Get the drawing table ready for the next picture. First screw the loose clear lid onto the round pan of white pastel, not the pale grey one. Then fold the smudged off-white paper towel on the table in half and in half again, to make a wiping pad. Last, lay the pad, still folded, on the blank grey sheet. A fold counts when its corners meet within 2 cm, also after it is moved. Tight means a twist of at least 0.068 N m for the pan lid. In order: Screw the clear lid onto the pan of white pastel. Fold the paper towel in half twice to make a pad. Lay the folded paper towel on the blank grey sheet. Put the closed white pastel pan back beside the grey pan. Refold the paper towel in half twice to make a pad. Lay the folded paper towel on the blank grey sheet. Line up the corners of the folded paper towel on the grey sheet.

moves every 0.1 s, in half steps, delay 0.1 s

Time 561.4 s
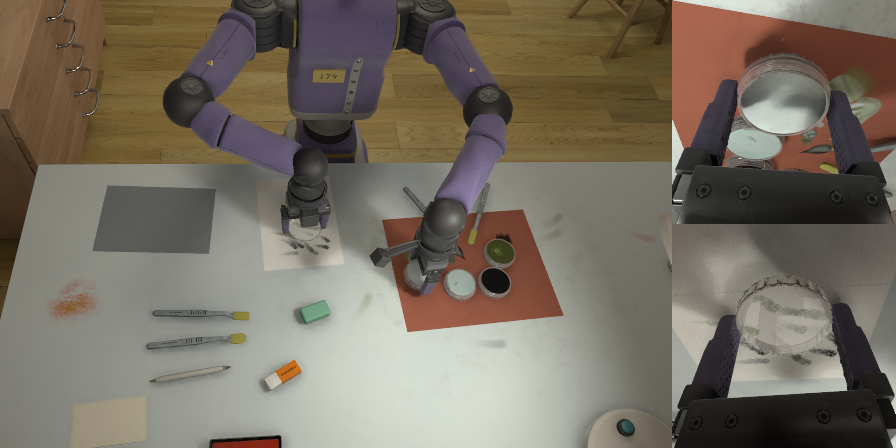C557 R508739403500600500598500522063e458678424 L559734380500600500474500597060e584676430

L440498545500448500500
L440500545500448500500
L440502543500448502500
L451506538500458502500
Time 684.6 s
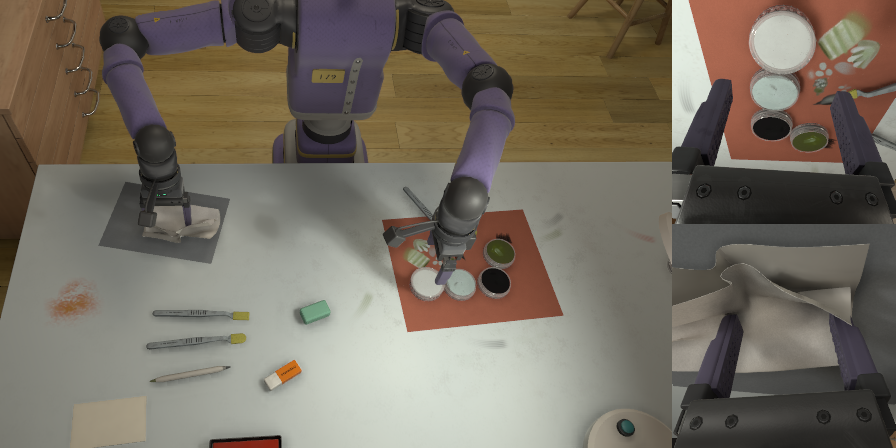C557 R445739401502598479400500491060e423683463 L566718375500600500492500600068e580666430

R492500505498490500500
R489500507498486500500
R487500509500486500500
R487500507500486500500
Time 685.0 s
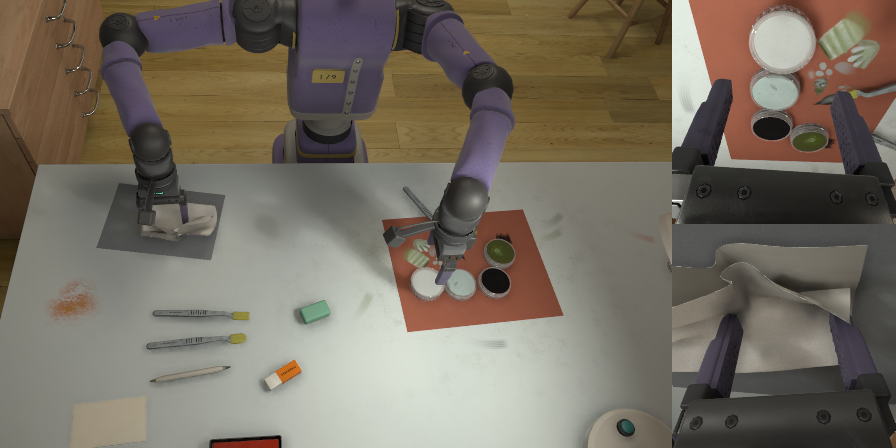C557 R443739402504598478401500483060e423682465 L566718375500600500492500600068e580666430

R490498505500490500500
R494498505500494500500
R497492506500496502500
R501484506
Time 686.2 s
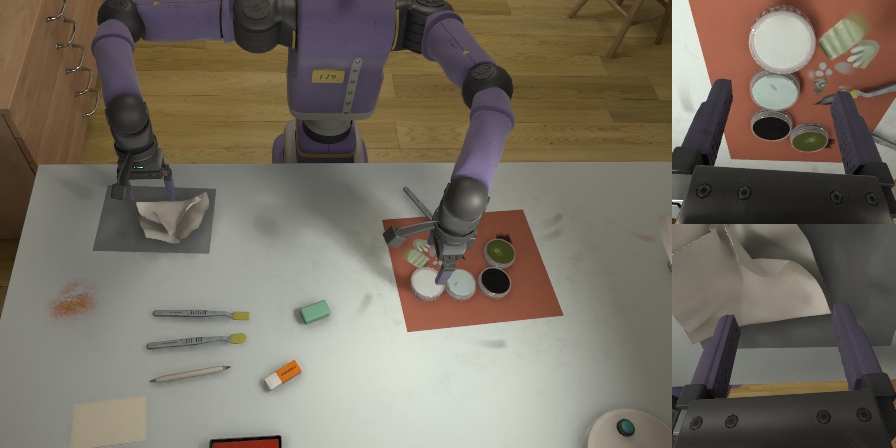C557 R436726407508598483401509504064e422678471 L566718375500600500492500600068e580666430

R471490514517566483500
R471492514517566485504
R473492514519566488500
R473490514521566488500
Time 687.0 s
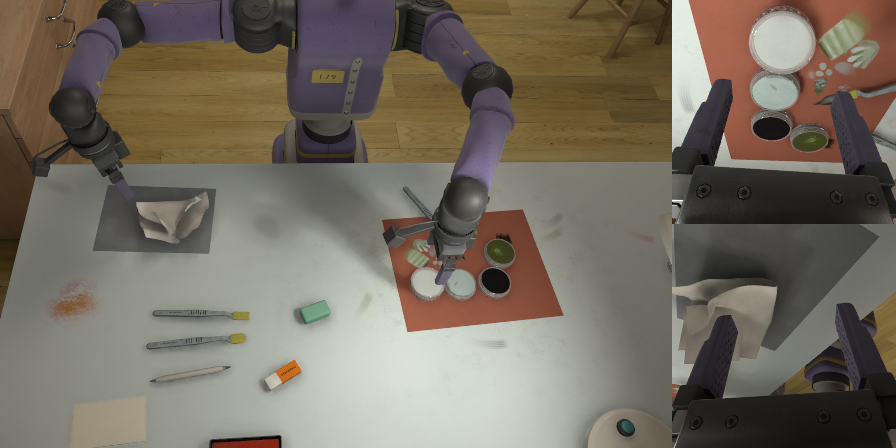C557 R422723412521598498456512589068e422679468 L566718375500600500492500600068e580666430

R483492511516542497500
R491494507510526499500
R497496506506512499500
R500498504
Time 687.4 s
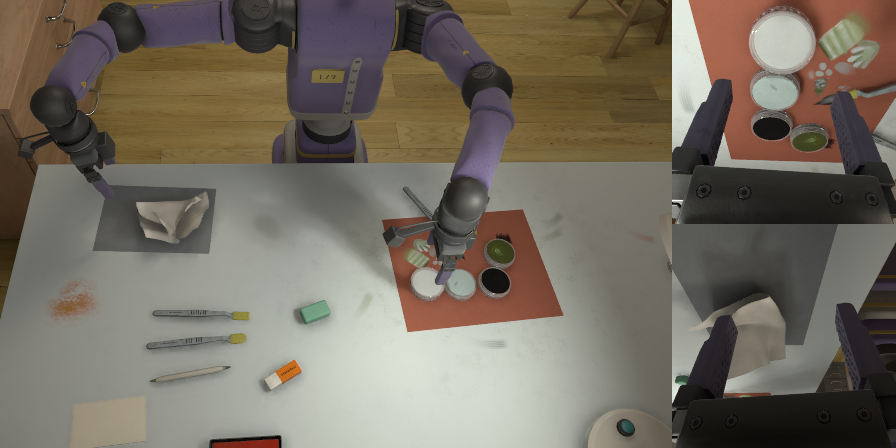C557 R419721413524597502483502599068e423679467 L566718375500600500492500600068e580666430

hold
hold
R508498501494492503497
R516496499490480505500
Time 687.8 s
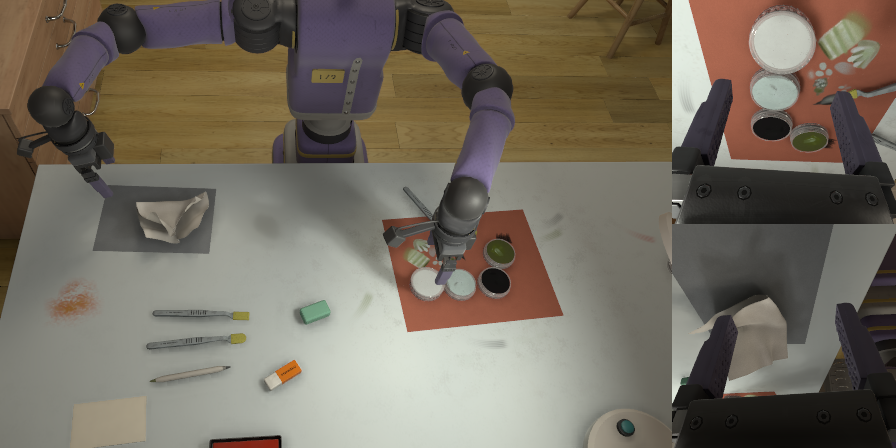C557 R419721413524597502482502598068e422679467 L566718375500600500492500600068e580666430

R524492498485464507500
R532490497479452510481
R539490495475444512500
R541490493475440514486
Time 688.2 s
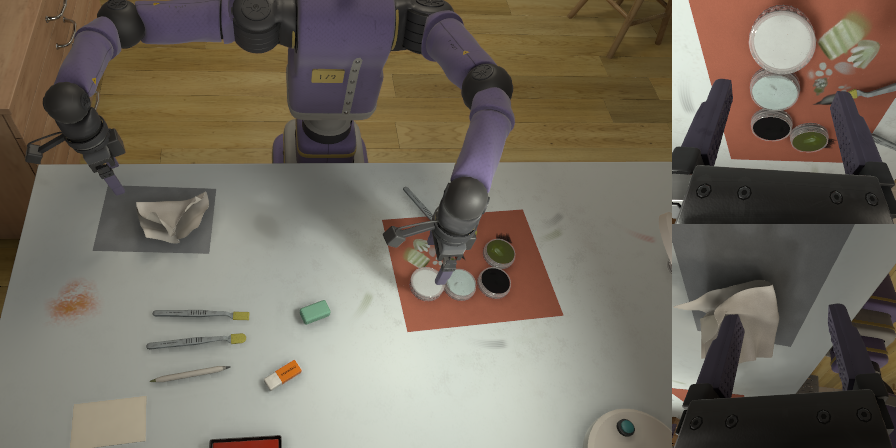C557 R424720412518598495453512587046e422678471 L566718375500600500492500600068e580666430

R541488493477438516500
R541488493478438518490
R541488495480438520500
R541490493482440521489
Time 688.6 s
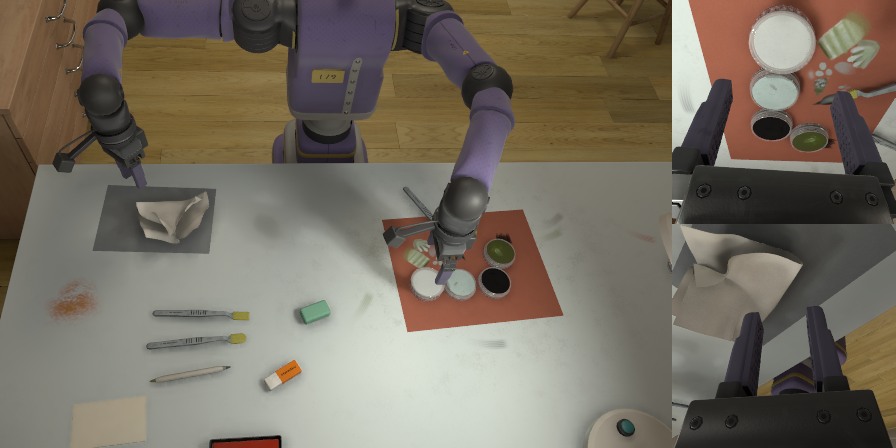C557 R433718410509598485416516553027e422677473 L566718375500600500492500600068e580666430

R539496487484444519500
R540504483488448517492
R538514475493454515500
R535522471497462512494
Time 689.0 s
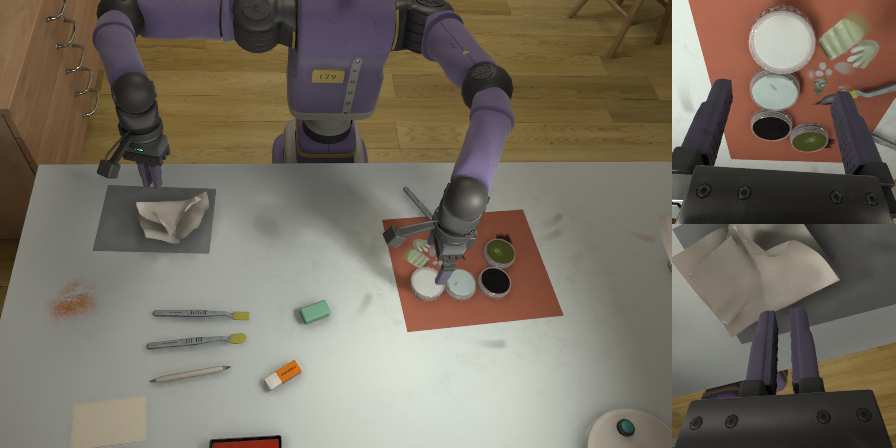C557 R442718406502597477401505512006e422678469 L566718375500600500492500600068e580666430

R528528474499472506500
R520532482498482504500
R511532487498490502500
R505532492e504508482
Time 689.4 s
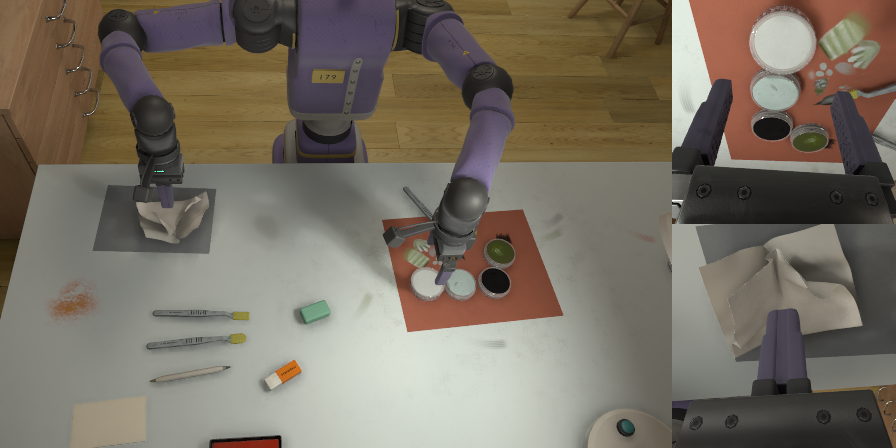C557 R447725400502597476400500492000e423681463 L566718375500600500492500600068e580666430

R503534494e504504482
R503532494
R503532494
R502530496
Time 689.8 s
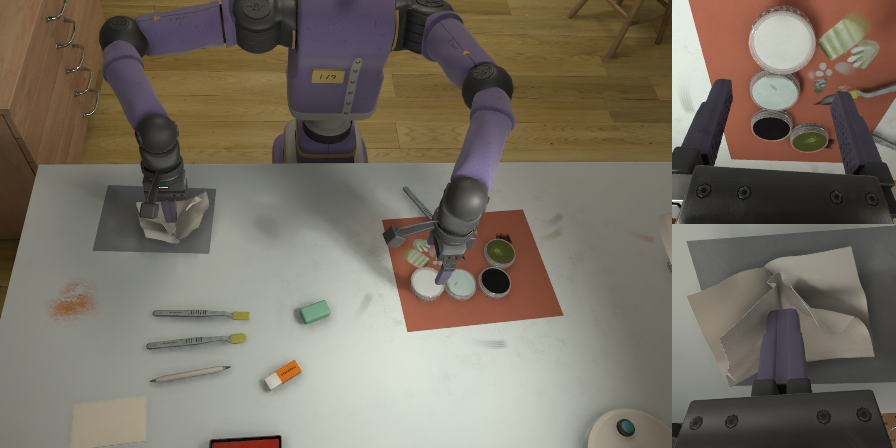C557 R447733398503597476400500491000e424683461 L566718375500600500492500600068e580666430

R502520498
R502512500
R502504500
hold
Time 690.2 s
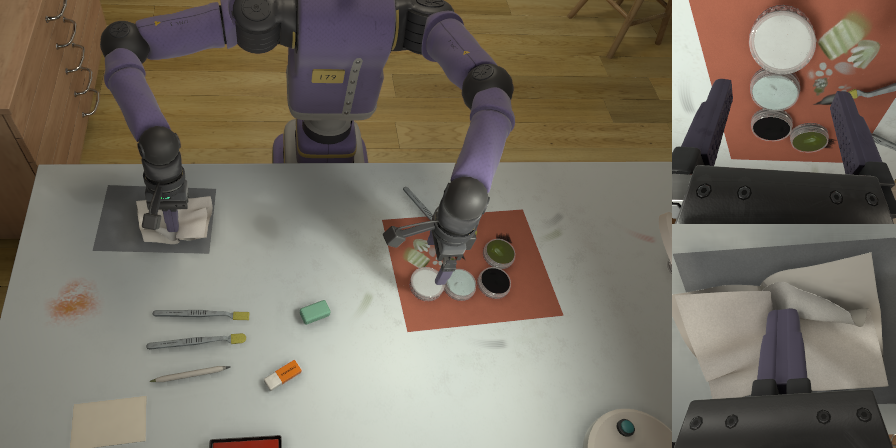C557 R447738397503597476400500492000e424683460 L566718375500600500492500600068e580666430

hold
R506496503
R514494503
R526494504
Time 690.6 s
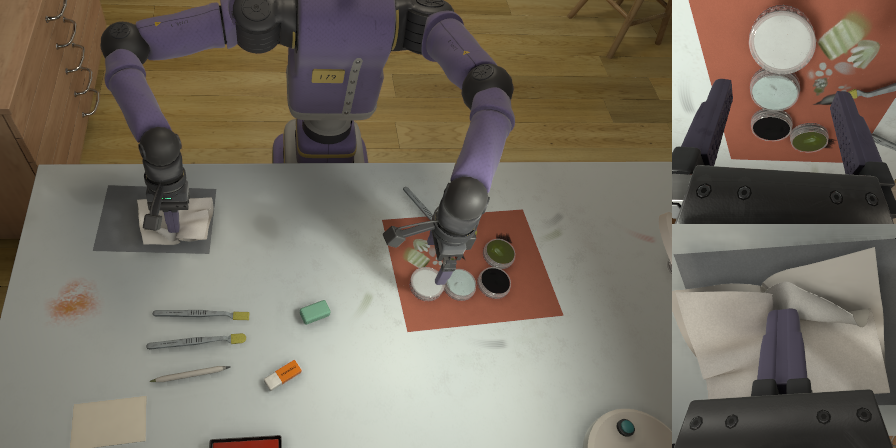C557 R449737397502597476400500491000e424684460 L566718375500600500492500600068e580666430

R534496505
R530498505
R522498504
hold
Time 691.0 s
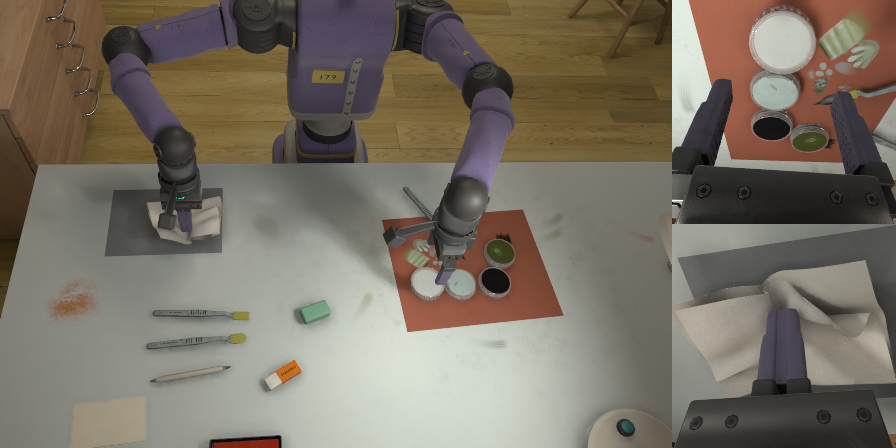C557 R455737398502597476400500492000e425684458 L566718375500600500492500600068e580666430

hold
R502498502
hold
L501498506500500500497
R500500504 L495490510500496500500
R496502504 L485480515500490502500
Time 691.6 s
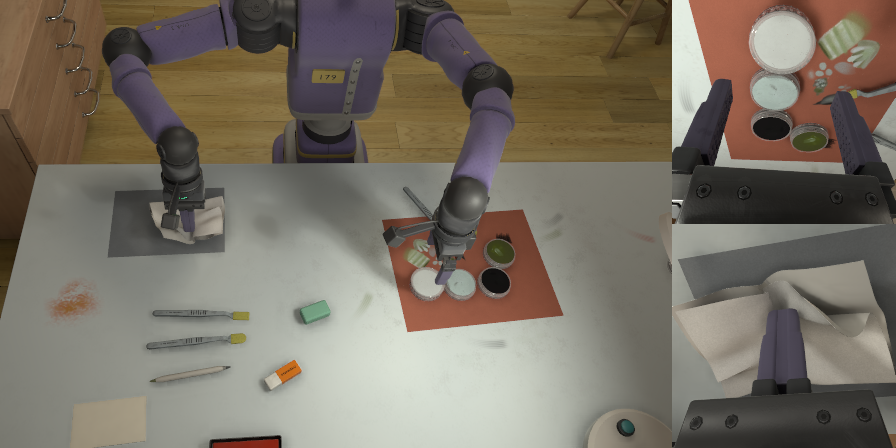C557 R455737398502597476400500492000e425684458 L565717375500600500491500600067e580665430

R488504503 L470468522498480502500
R480502502 L455458528498472504500
R476498502 L441466537499466512500
R478492502 L426480544500458522496
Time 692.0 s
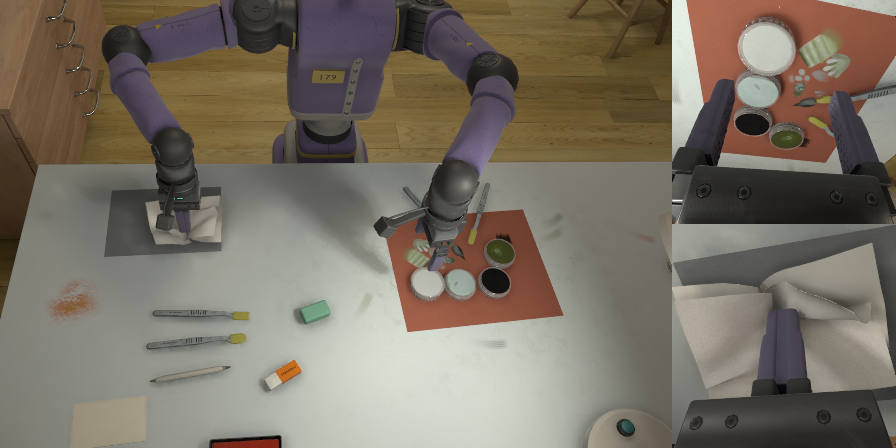C557 R451738398503597476400501492000e425684460 L557710380498600499474501597065e582659433

R486478505 L416494547500454528500
R493464507 L410504548501452534496
R497450510 L405508550505452537500e507494507
R497440512500500500510 L405508550507452537497
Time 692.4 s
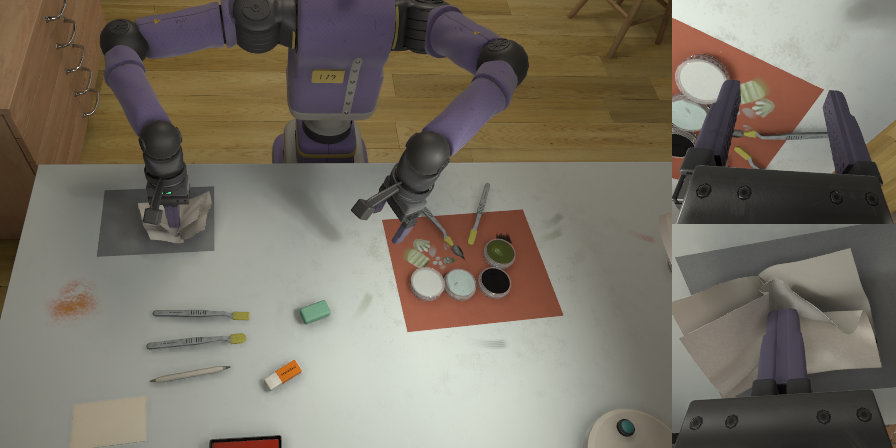C557 R448732399503597476400501491000e424682462 L538710390477597495443491582057e585656436

R491440515502504500508 L405506550509454537500
R481442516504508500531 L405506552513454539496
R462446517508518497500 L405506550517456542500
R446452515514528495540 L405504550519458540494
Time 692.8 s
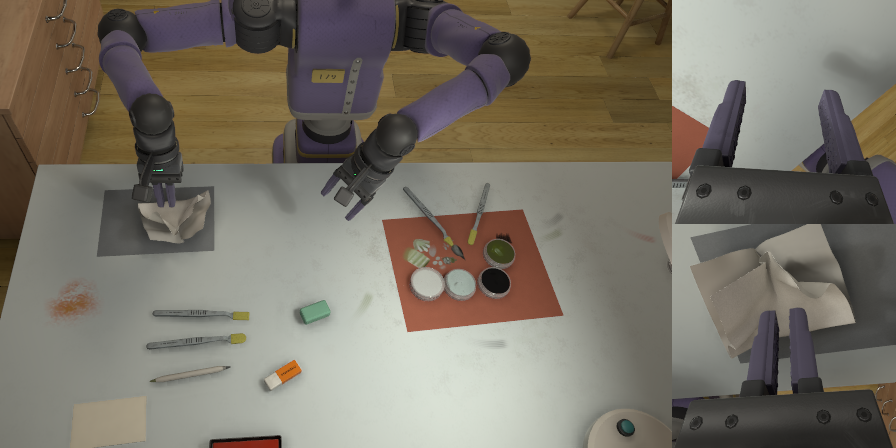C557 R444719401502597478400501496010e423679465 L516712400454588490424466555050e583654435

R439456515516532497540 L408506548521460540500
R438458517514532497536 L408508546521464540500
R455468514512526499500 L412516539521470536500
R471478510508518501500 L417524529519474532496
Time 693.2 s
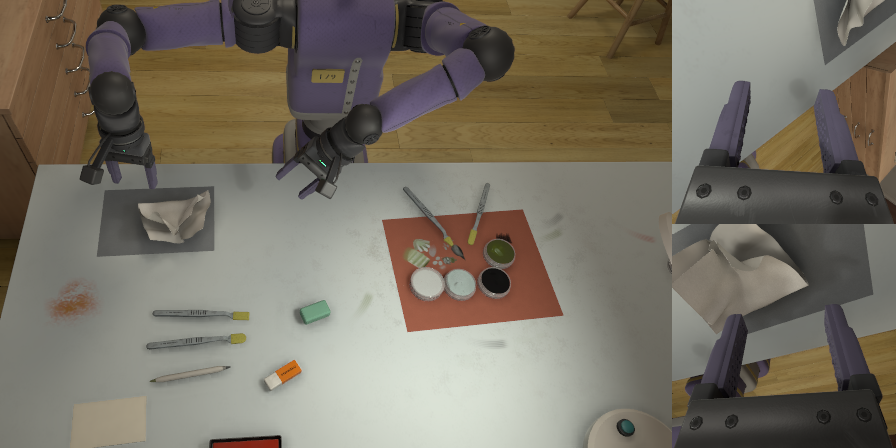C557 R431709405502599488402504520067e423678464 L495714410434574486426438525044e570649434

R488490505504510500500 L422532519518480530500
R498496504 L427536514516484527500
L433538510514486523500
L439534511514488521500e458560480
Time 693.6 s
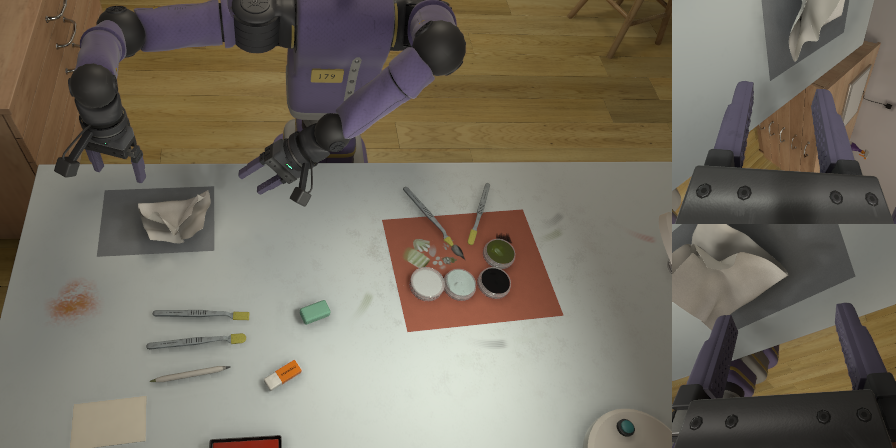C557 R428708405501600491404503526068e423678463 L478721414422561485438421505040e551653433

L453524508511490517500e477556482
L471514506505494510500
L488506505501498506500
hold
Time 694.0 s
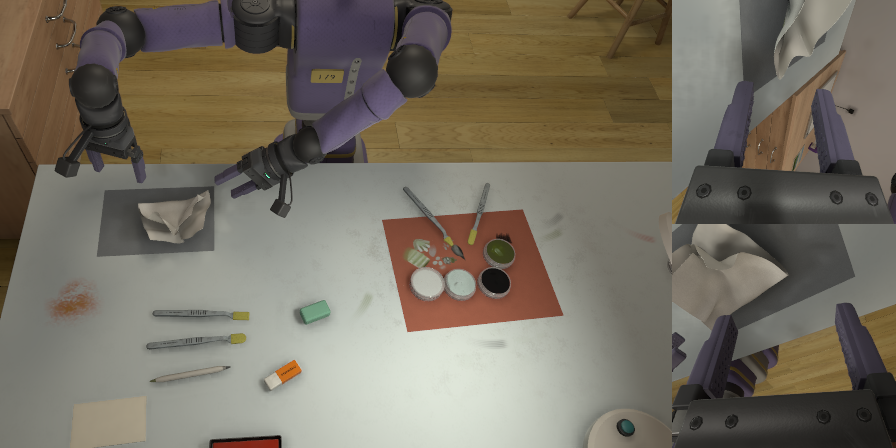C557 R428708405501600491404503526068e423678463 L469726415417553484447416495040e547661431

hold
hold
hold
L500498500
hold
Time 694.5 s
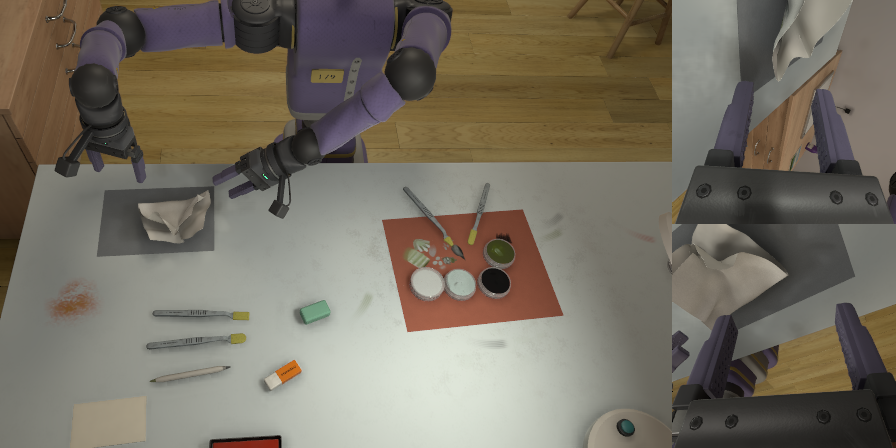C557 R428708405501600491404503526068e423678463 L469726414417553484447415496040e548662431

hold
hold
L498502504
L490508505500500500495
L479516508e484528497
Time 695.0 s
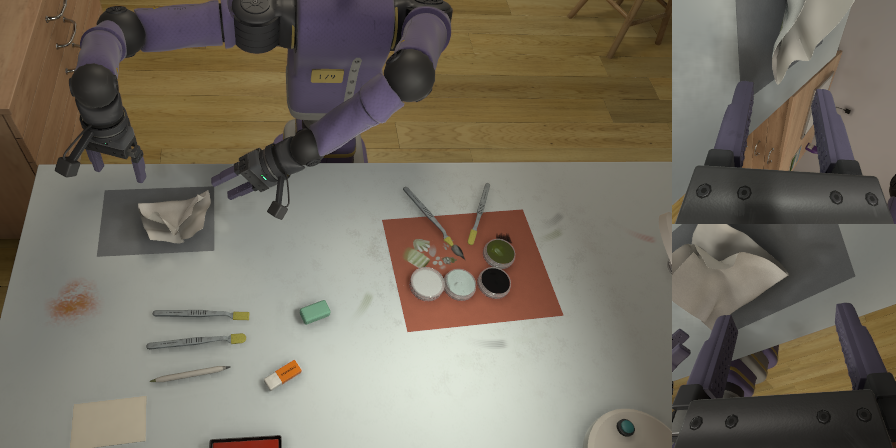C557 R428708405501600491404503526068e423678463 L467727414417553484447415496040e546663431

L473520508500500500490e480536496
L473518508e482538496
L477516506500500500492e484534497
L482514502e484530501
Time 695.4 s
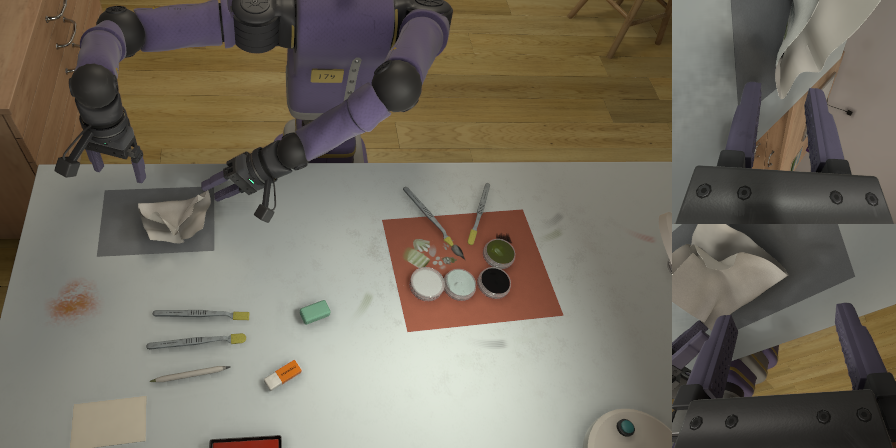C557 R428708405501600491404503526068e423678463 L461732415417553485447415495022e542669430

L484510501e490530499
L490506501
L494502499
L498500502
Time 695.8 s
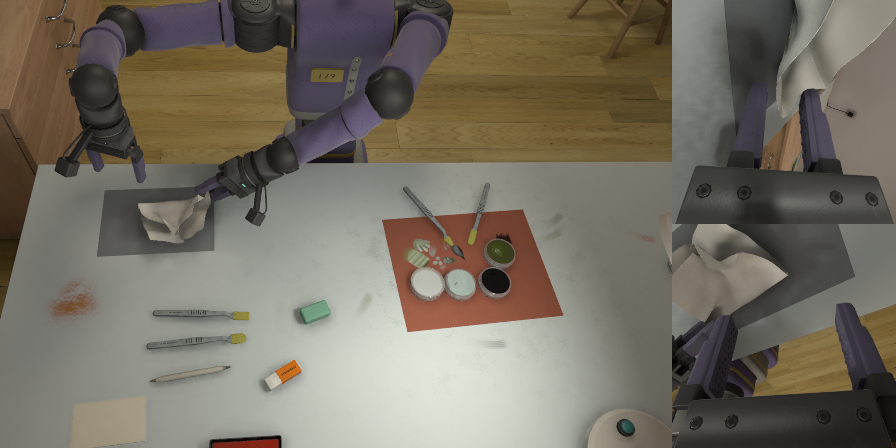C557 R428708405501600491404503526068e423678463 L458734415417553485447415495022e541673430

hold
L502498504498500500478
hold
hold
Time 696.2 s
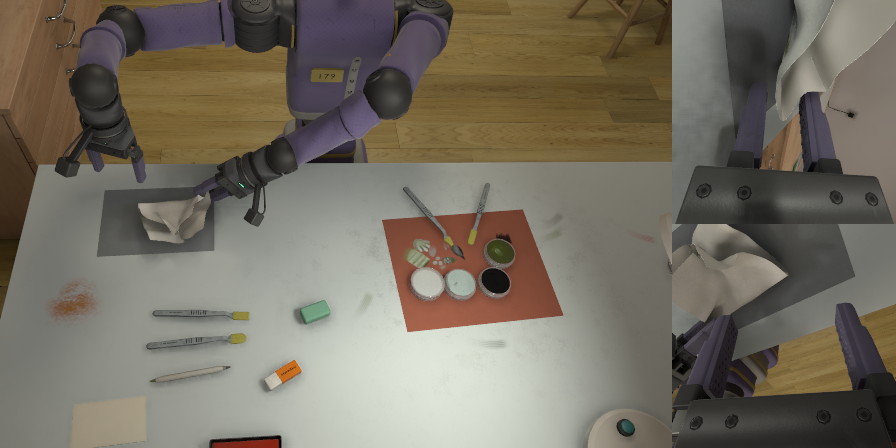C557 R428708405501600491404503526068e423678463 L458734415417553484447415496014e540673430

hold
hold
hold
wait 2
L504490502500500502500
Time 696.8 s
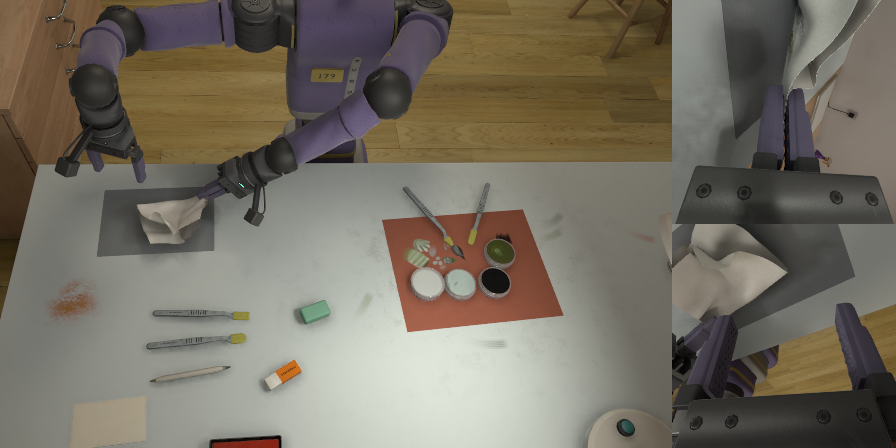C557 R428708405501600491404503526068e423678463 L458734415417553484447415496002e540673430

L504480502
L506466504500500504500
L512456505
L526460504500500504500e535480493
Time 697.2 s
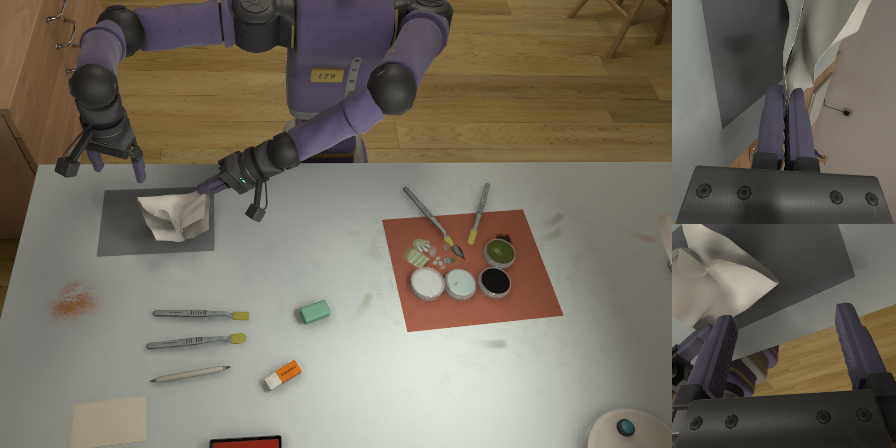C557 R428708405501600491404503526068e423678463 L459728415416551484448414496002e542668430

L545470508
L571484512500502502500
L593496516
L605506517502502500500
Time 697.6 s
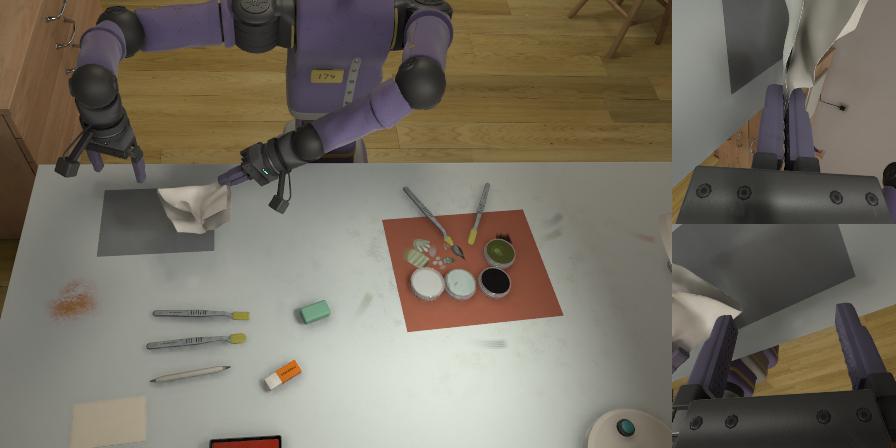C557 R428708405501600491404503526068e423678463 L474724417415550484450413496002e557664428

L609510517502502500500
L609510517
L611510518502504500500
L609510517
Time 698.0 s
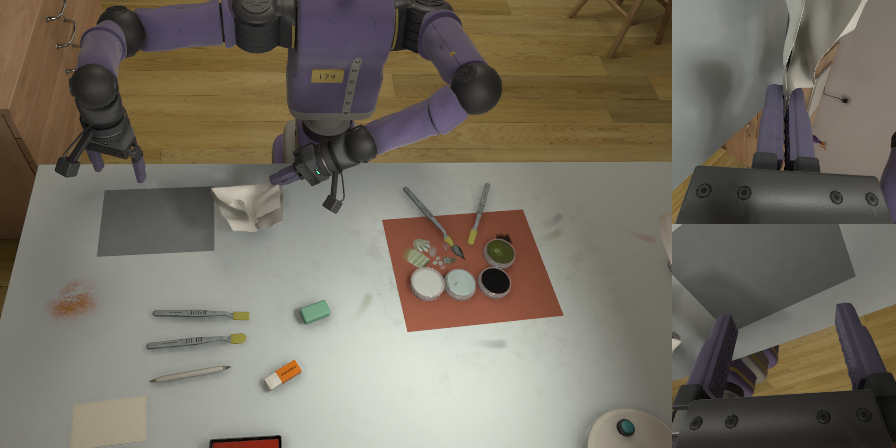C557 R428708405501600491404503526068e423678463 L498726420414550486451413496002e582667431

L607512517
L591516516
L573520512500502498500
L549528508
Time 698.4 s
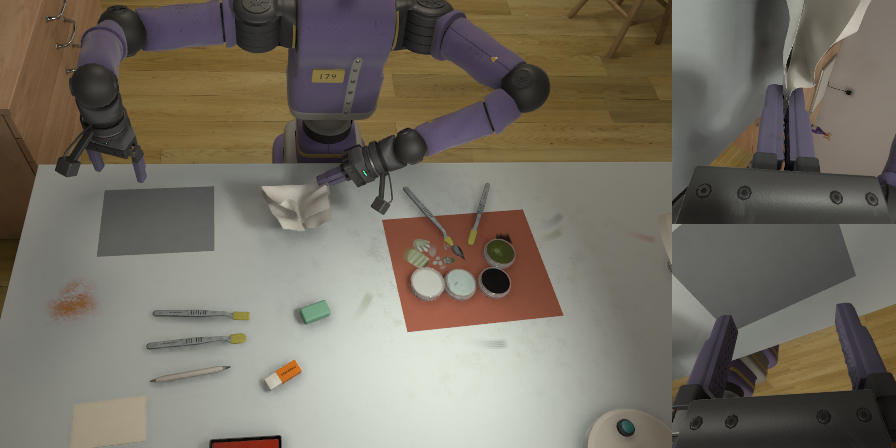C557 R428708405501600491404503526068e423678463 L518729423414550487450413496002e604676443

L528532504502500498500
L518532504502500498500e513538515
L514528503500500498500e507532511
L510520505e503522506
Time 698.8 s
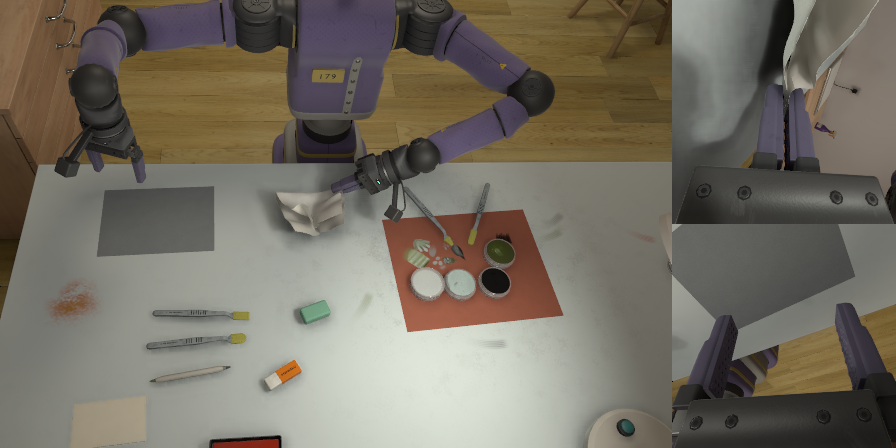C557 R428708405501600491404503526068e423678463 L523736423415551488449414496002e608684448

L506512503e502516504
L504506502e500510502
Le500506500
L500498504500500498500
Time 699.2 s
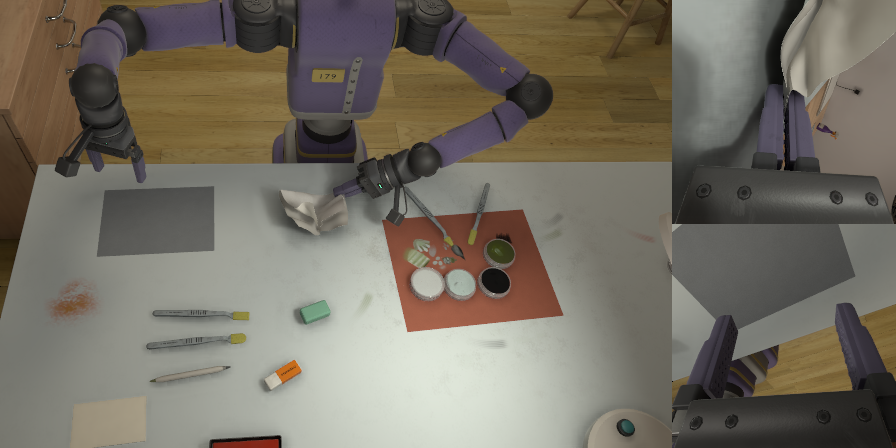C557 R428708405501600491404503526068e423678463 L523738423415551487449414496002e609686448

L500498502
hold
hold
hold
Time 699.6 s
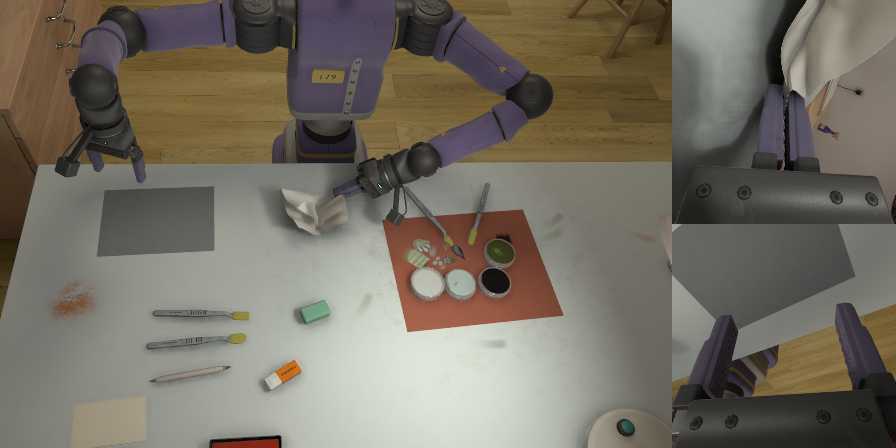C557 R428708405501600491404503526068e423678463 L523738423415552488448414495002e608685448

hold
hold
R518500502500498500497
R538502501500494500488
R568502502500490502500
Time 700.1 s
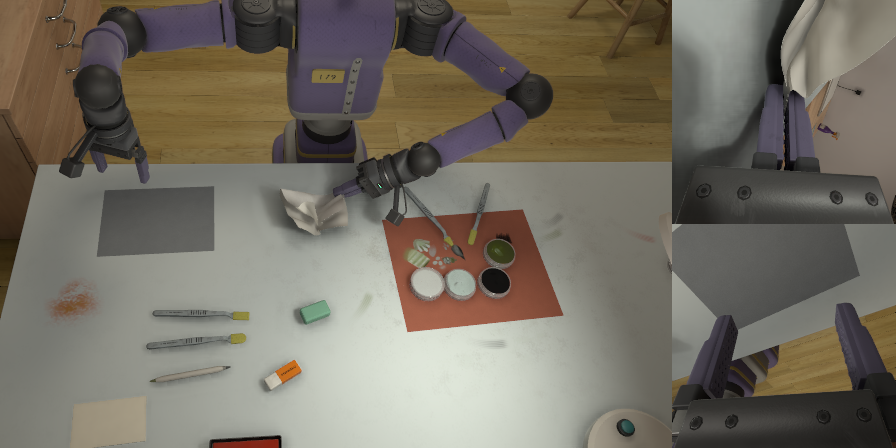C557 R432708405501600491403503524057e424678462 L523738423415552488448414495002e608685448

R594504502500488502489
R610506501500486500500
R616506500500486500490e521502448
R618506500500484500500e527500440
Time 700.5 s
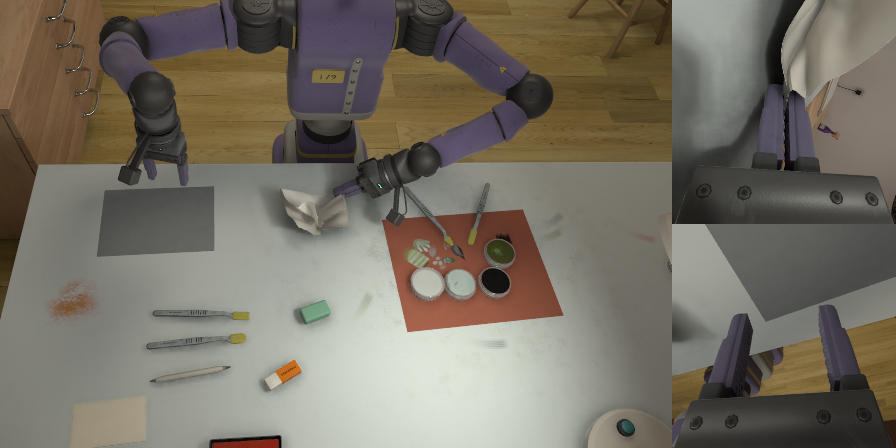C557 R455710405500600491401501514036e426679455 L523738423415552488448414495002e608685448

R620506500500484500490
R620506500500484500500
R620506500500484500490
R620506500500484500500
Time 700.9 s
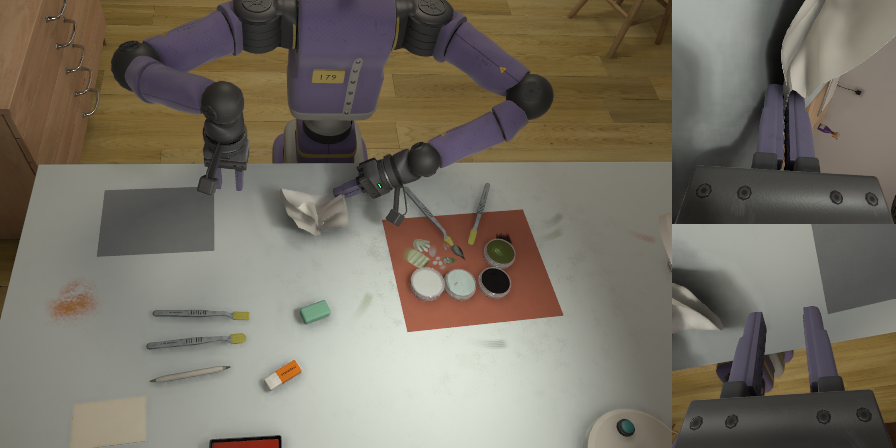C557 R481711404500600491400500502016e437680439 L523738423415552488448414495002e608685448

R618508502500486500493e576488432
R610512503500488500500
R600516505498490500493
R590526506 L500498504
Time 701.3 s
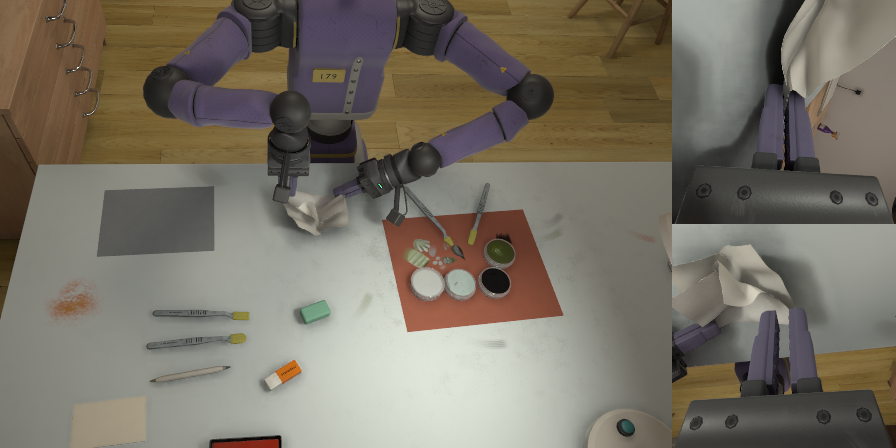C557 R505714404500600491400499492000e453679426 L524738423415552488449414495002e608685448

R578532507
R560534507500500498500
R542536506
R522538504
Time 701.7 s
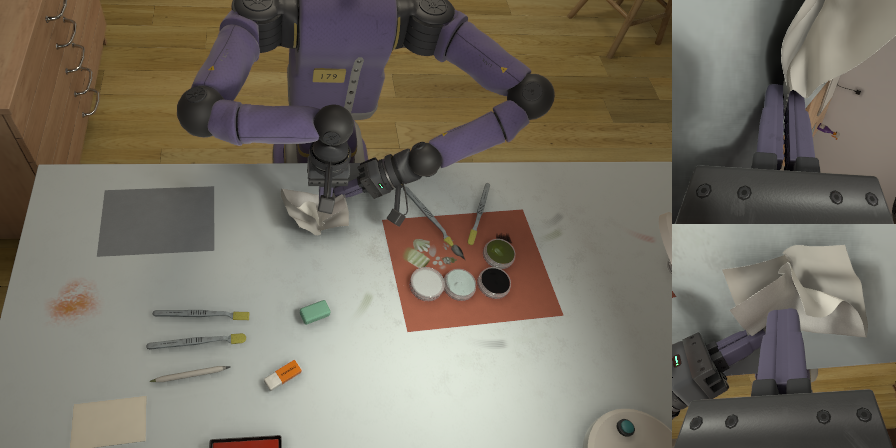C557 R519722405500600492400499492000e465683421 L524738423415552488449414495002e608685448

R506540503
R500540502
R498540502
R498538502
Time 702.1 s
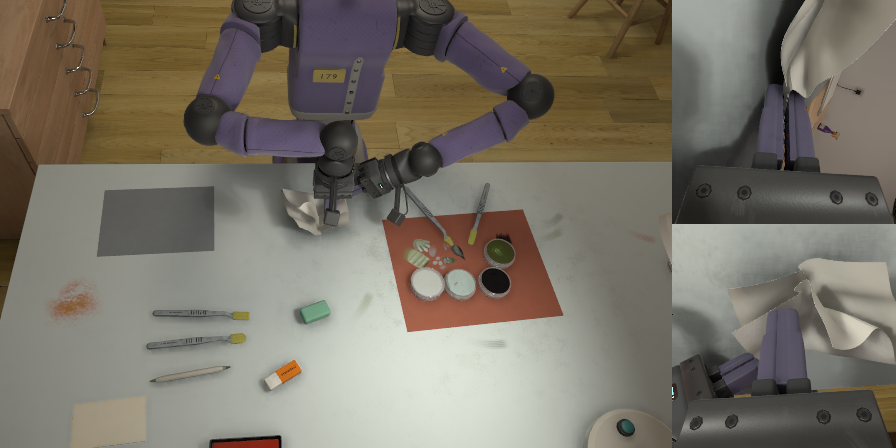C557 R520731405500600492400500492000e465688422 L524738423415552488449414495002e608685448

R498534502
R500526502
R500516502
hold
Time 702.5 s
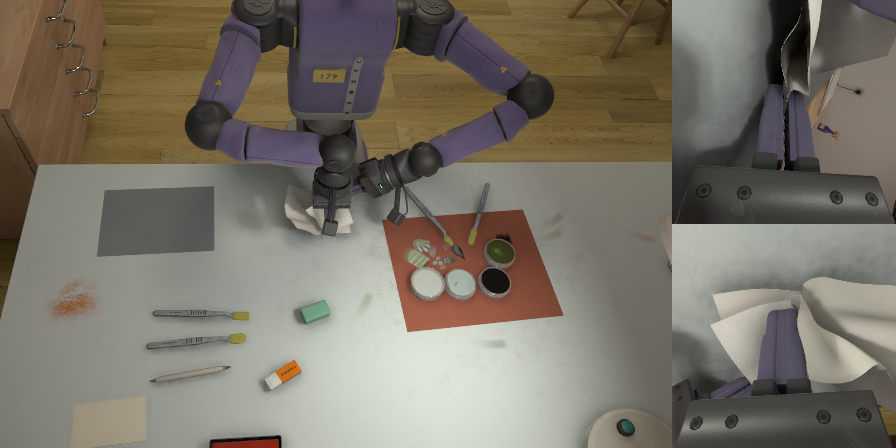C557 R520738405501600491400500492000e465691422 L524738423415551488449414495002e608685448

hold
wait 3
R496500502
R494500501
hold
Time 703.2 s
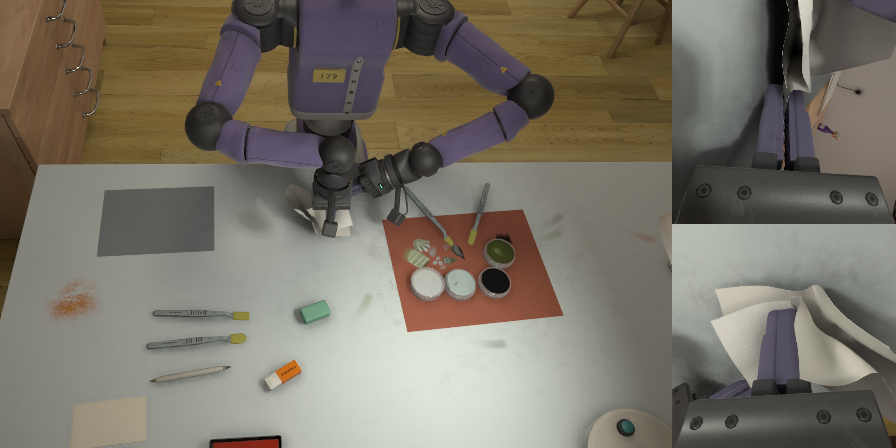C557 R519738405501600491400500492000e465691423 L524738423415551488449414495002e608685448

hold
R500504500499500514500
R500508498498502526510
R498506500497504530507
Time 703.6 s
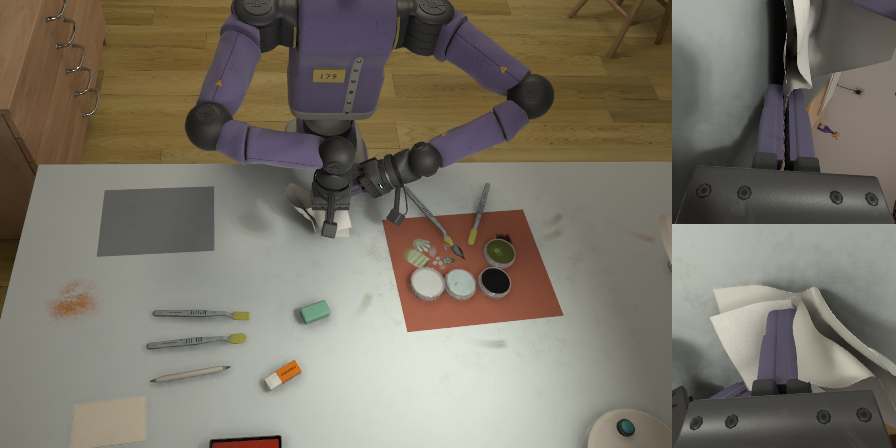C557 R519739405493599491401493492000e469691421 L524738423415552488449414495002e608685448

R496504502495502532514
R494502501495502530500e545482492
R490498501498502526521e537474493
R484498501498502520500e522478496
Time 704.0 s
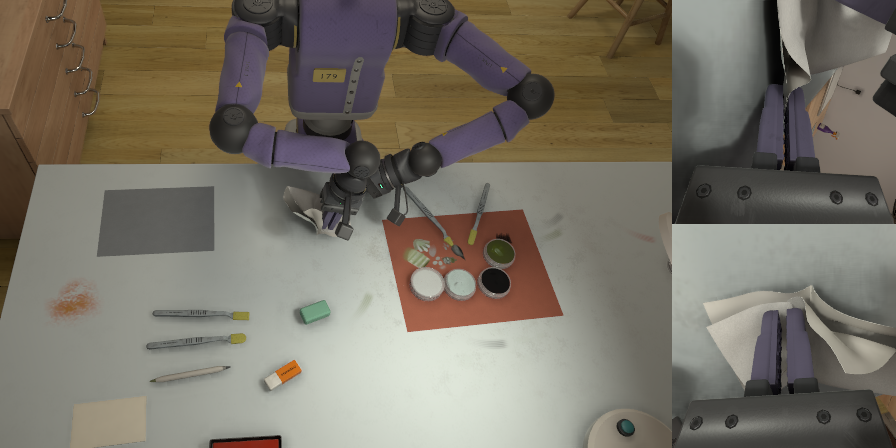C557 R519739405473596489404473494005e477688420 L524738423415551488449414496002e608685448

R486500501499502510517e512486497
R486502501500500502500
R486506501501500494509
R484506501501500484500
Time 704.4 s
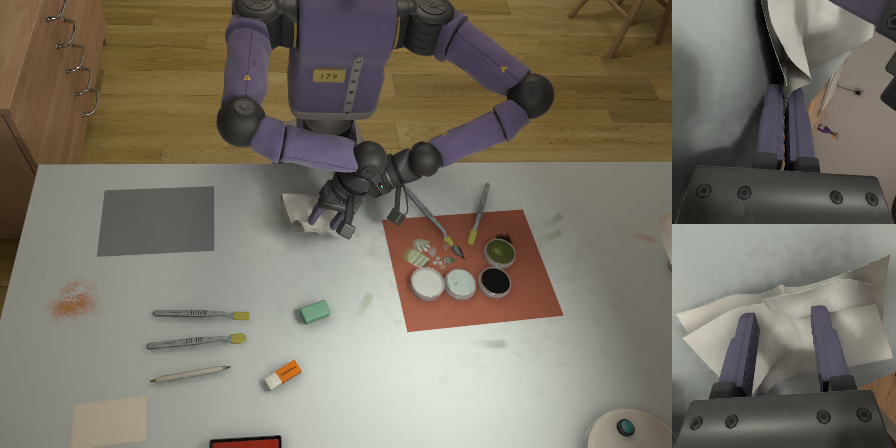C557 R516737405465593489407464495041e477684419 L524738423415551487449414495002e608685448

R488510501502498476504
R488510501502498474500
R490510501502498474505
R490508501502498476500
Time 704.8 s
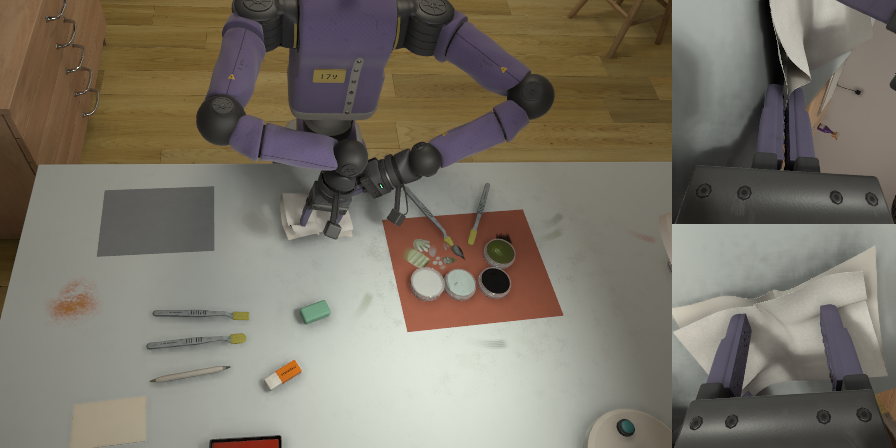C557 R514738404482598490402482493052e467685421 L524738423415551488449414495002e608685448

R492508501502498478505
R492506501500498482500
R494506501499498486506
R494504501501500492500
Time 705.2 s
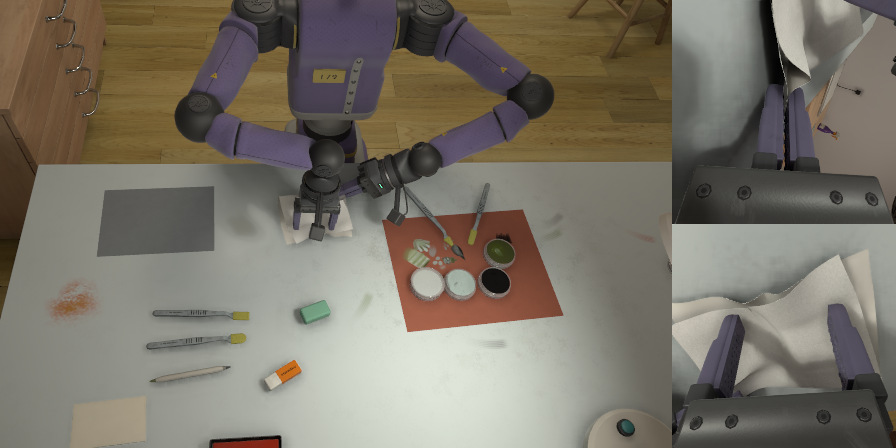C557 R513740404498600491400497492063e459687424 L524738423415551488449414495002e608685448

R492502501500500498505
R492502501
R494502501
hold
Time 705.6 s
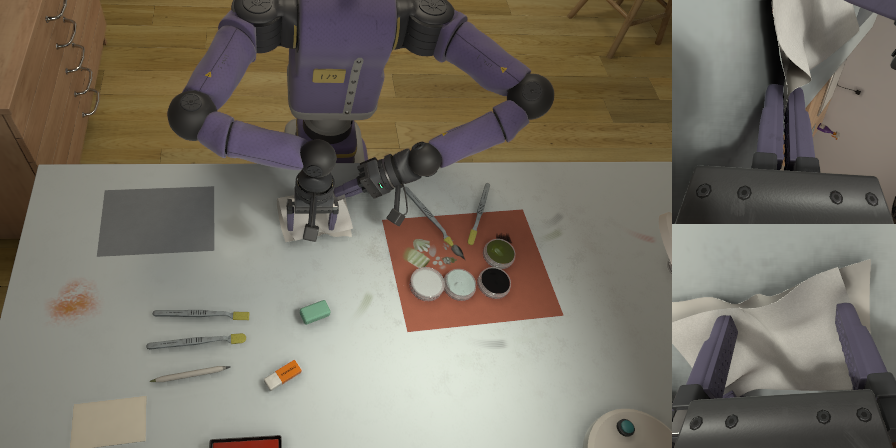C557 R512740404500600491400499491068e458687424 L524738423415551488449414495002e608685448

R496502502500500500500
hold
hold
R498498502499502510500
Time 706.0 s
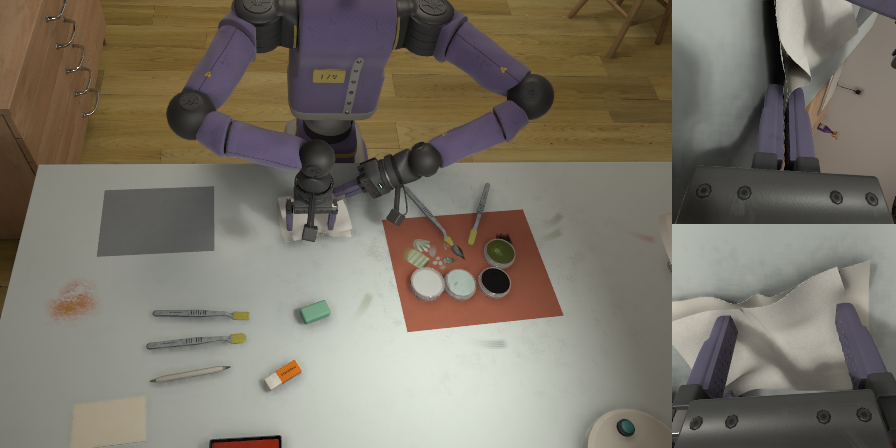C557 R511740404500600491400499492068e458687424 L524738423415551488449414495002e608685448

R498494502498502522490
R506494501498502524490
R514498499498502520490
R516500499497500516490
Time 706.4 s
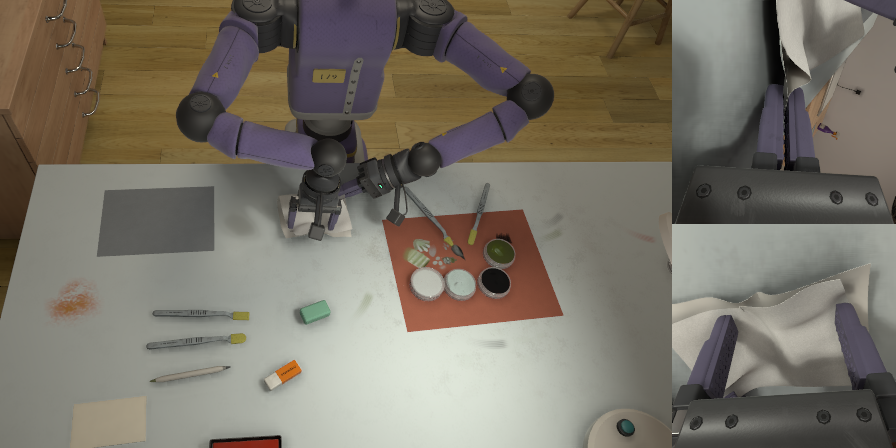C557 R512739404487599491401486493058e466685421 L524738423415552488449414495002e608685448

R516504499497500510490
R512506497500500498490
R508508497501500486490
R502510496502500474490
